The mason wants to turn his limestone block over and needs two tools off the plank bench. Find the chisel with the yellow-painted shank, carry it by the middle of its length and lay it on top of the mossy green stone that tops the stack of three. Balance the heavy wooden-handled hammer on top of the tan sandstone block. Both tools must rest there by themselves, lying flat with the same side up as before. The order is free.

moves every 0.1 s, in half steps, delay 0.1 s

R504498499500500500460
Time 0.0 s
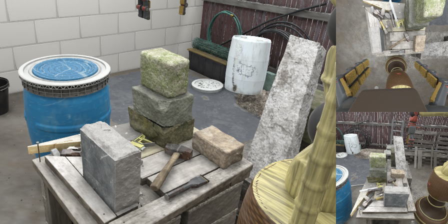C527 R497550511500600500578500563132e574481439

R495508509499498503460
R480526525499494503460
R463548543498490505500
R449566557497488508460
R446574560497486508460
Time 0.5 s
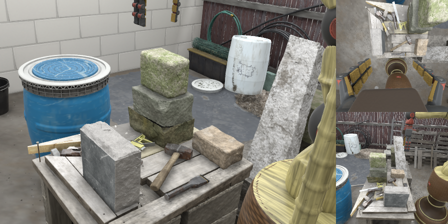C527 R488561521496600497573505568111e567485447

R444574561497486510460
R446572560497486510460
R446572560499484509460
R444574561499484509460
R442574560498486512468
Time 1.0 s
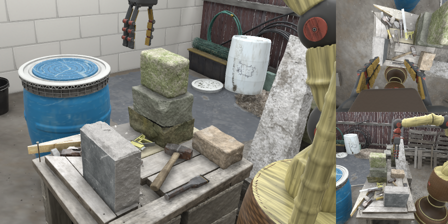C527 R474579535491599494563511577070e553498464

R443572561498486512500
R444572561497486510500
R447576557497486510500
R447582551498484512500
R453590540500484511500
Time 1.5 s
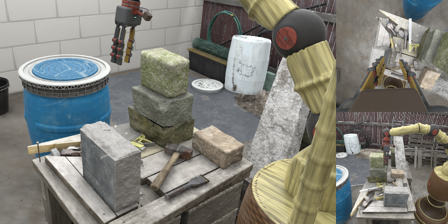C527 R457603552484598488550519585047e540519481

R459596527499486509500
R464600517497486510500
R468604511497488510500
R474608504498492507500
R478608498501496504500
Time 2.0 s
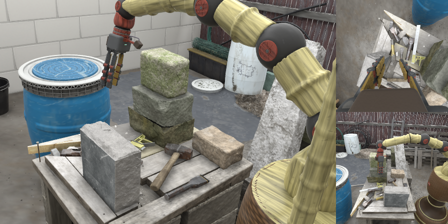C527 R448631556480596483540524589047e532540491

R480608493
R480606488
R483608485501500502500
R486610482
R488606481
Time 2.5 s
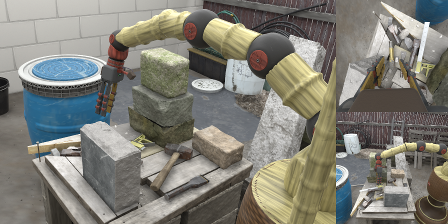C527 R443658554480597484539523589047e526556493

R489602478
R492588480
R495568483
R498536490
R502512495
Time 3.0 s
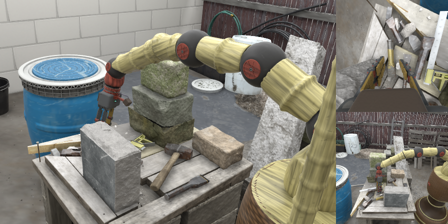C527 R441679550479597484539523589047e523568493

hold
hold
hold
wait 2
R506492498
hold
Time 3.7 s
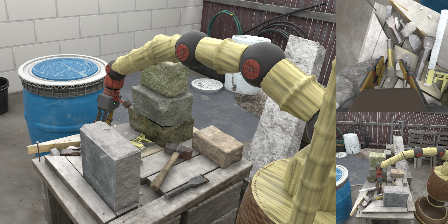C527 R441680549479596484539523589047e523568492

hold
hold
hold
R499514492503502507500
R496536484505504513500
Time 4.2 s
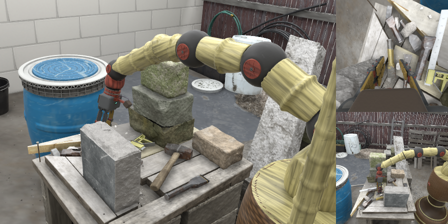C527 R441680549477596485539523589047e524567492

R497558477507506517500
R495568476507506517500
R496564480504504511500
R496554484
R498538490
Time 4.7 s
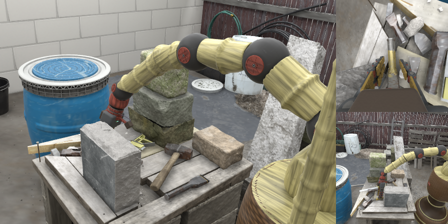C527 R439697544467594490540524588047e524571491

R501526491
R500510496
hold
hold
R501500497500500500460
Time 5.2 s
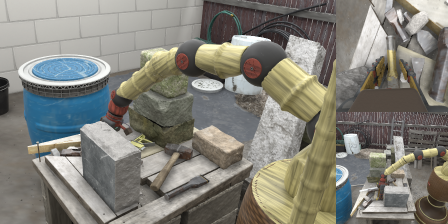C527 R438701543467594490540523588047e523574490

R501500497500500500460
R503500497500500500460
hold
hold
hold
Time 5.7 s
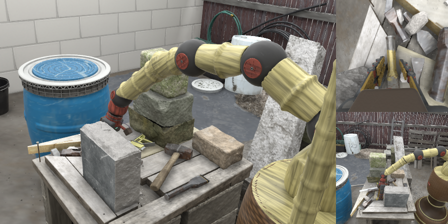C527 R439701543467594491541523589040e523574490

R501498497498500501460
R501496497
hold
hold
R502490499
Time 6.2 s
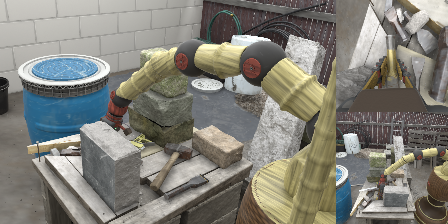C527 R439701543467594490541523588028e523574490

R504468505
R507436512
R511400522
R517378526
R521374531
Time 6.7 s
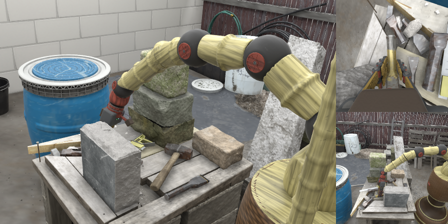C527 R441682547467594490541523588028e526562490

R524378534500502500500
R529384536501506497500
R532386537505508496500
R537386539506510498500
R542388541506510498500
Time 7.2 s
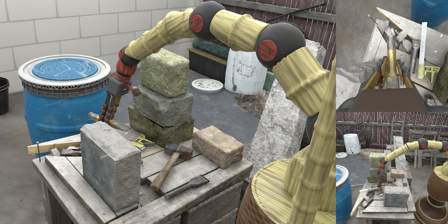C527 R449655556468595495547520586028e533543489

R545388542505510496500
R545390542505510496500
R543390543505510496500
R544392541505510496500
R545392542505510496500
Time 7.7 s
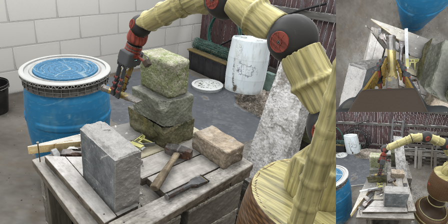C527 R459631566472596501554515583028e541528488

R545390542506510498500
R547390542506510498500
R547390544507510497500
R550396545505510496500
R552400550505510496500
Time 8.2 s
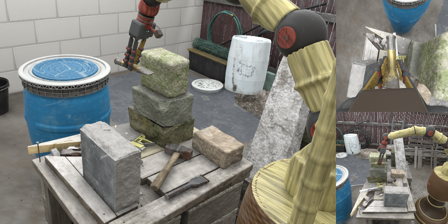C527 R472602578475597509562509578028e549519487

R559408556505510496500
R563414561506510498500
R570428567506510498500
R574444572507510497500
R578468577507510495500
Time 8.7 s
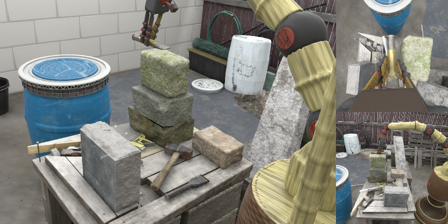C527 R487586594479597514569504573028e555519492

R578488579505510496500
R568520568504508499500
R553542552504506499500
R533546528
R512536508
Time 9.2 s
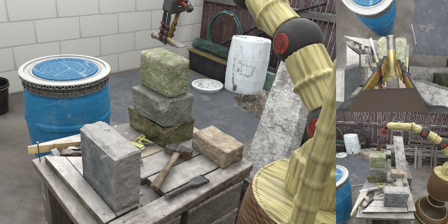C527 R503593611482597518573501568028e560527502

R500518496
R499502492502500499500
hold
hold
hold
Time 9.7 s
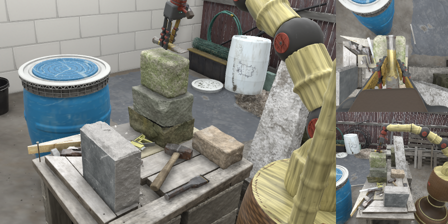C527 R503597611483597519573500568028e560527501

hold
R498492494
hold
hold
hold
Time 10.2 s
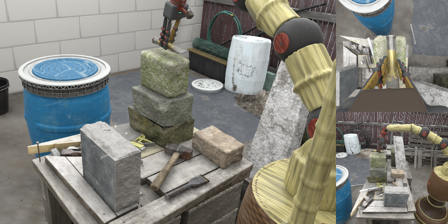C527 R502597611483597519573500568028e560527501

R499506492
R496518489
R496524489
R496520491
R500514494
R502506495
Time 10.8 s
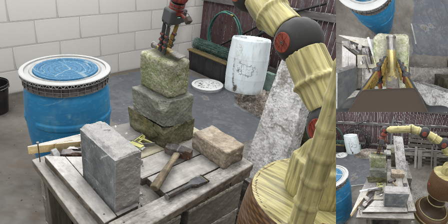C527 R501603609483597519573500568028e559527501

R503498497
R502496495
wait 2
R500498496500500500540
R501498497500500500540
R501496497500500500540
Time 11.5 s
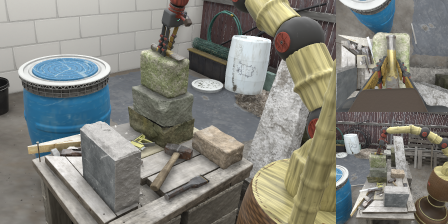C527 R501604609482597519573500568028e559528501

R501496497500500500540
R500494496500500500540
R502490495500500500540
R505468491503500501540
R512444482503500501540
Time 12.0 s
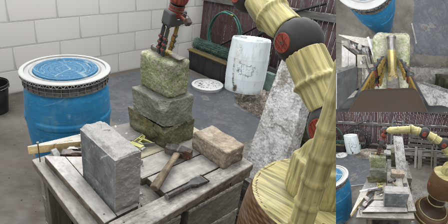C527 R501603609482597519573500568051e559527500

R520428458500504500540
R525436432500510500540
R524470409500520500540
R523508396499528498540
R520534393497532499540
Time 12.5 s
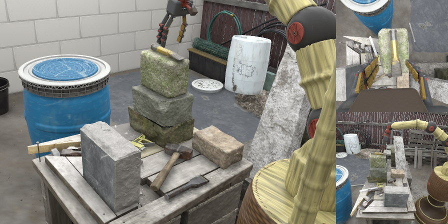C527 R507591594484596522580500560095e565507483

R521538395497532499532
R522542397497532499500
R522546399500532500500
R521556406500532500500
R519566413497532499500
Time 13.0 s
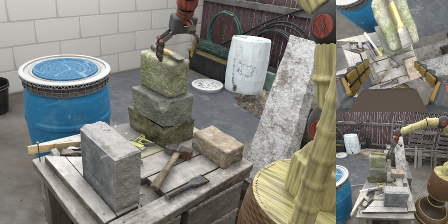C527 R512603567491596526594500534132e569496465

R517578424497532499500
R517588435498532501500
R514596447498532501500
R512600461500532500500
R510606477500532500500
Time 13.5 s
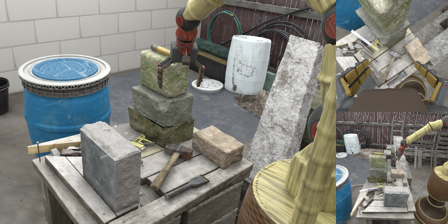C527 R516627550499597526600500504132e565500463

R508608488500532500500
R507610497500534500500
R505608502501532502500
R507608506501532502500
R506608509501528502500
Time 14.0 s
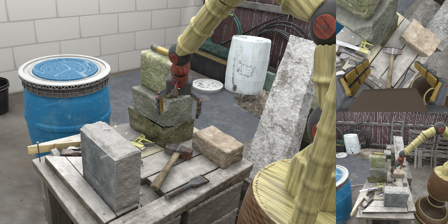C527 R517657548507597525597500474132e556516474

R508606514500518500500
R509596518
R509576518
R508554514
R506526509
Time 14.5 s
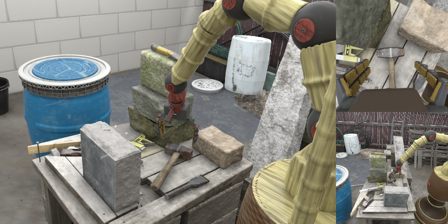C527 R519683552510597523593499463132e550533484

hold
hold
hold
hold
hold
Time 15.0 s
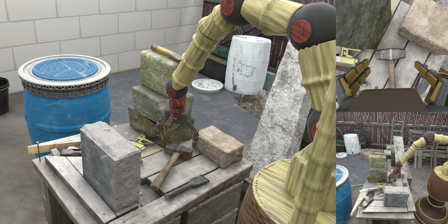C527 R519684553510597524593500463132e550534485

R501498502
R501498504
hold
hold
hold
R505516507
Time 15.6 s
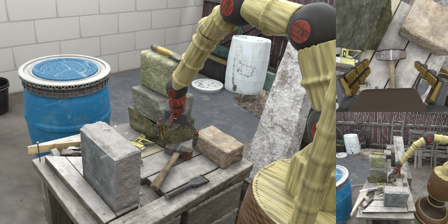C527 R519685553510597524593500463132e550534485

R505536513
R505550517
R503550518
R506552515
R508548510
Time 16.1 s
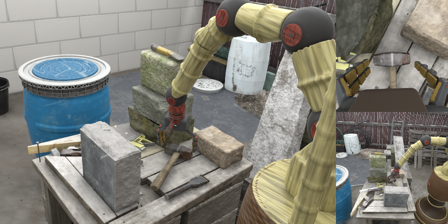C527 R520697558510597523593499463132e548545491

R507538508
R505526507
R501512504
hold
hold
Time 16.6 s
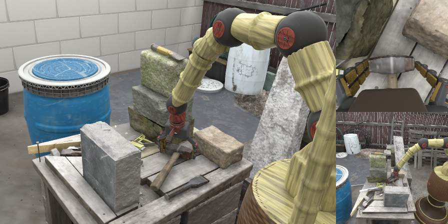C527 R521704559510597524593500463132e548551493

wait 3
R502496499500500500460
R502496499500500500460
R502496499501500502460
hold
hold
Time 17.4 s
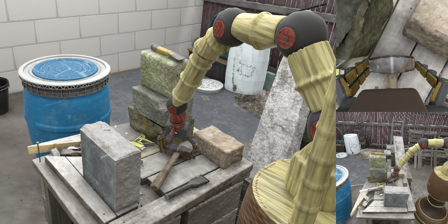C527 R521704559509597524593500463130e548550493

R502498499500500500460
R502498499500500500460
R501498497499500498460
R501498497500500500490
R503498497500500500490
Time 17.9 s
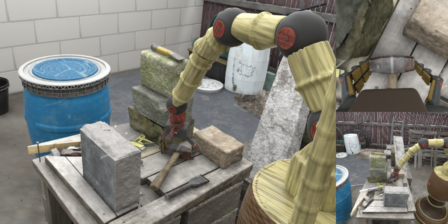C527 R521704559509597524593500463119e548551493

R502484495500500500490
R499456487
R493422483500492500500
R487390484503478501500
R487372479501468502500
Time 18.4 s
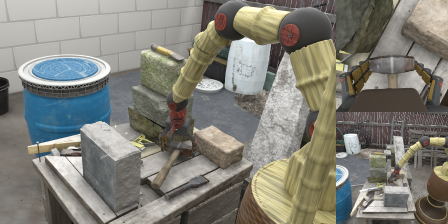C527 R520693556508597525596500471119e550540488

R489376477500464500500
R492382484500462500500
R500390489500462500500
R520402507500464500500
R548424528500464500500
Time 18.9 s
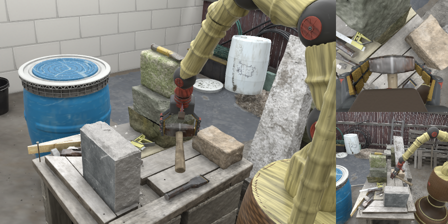C527 R520668551499596526600500505119e558518479

R570452546498462501500
R580472556501462502500
R581480558501464502500
R582484554500464500500
R581484552502464499500
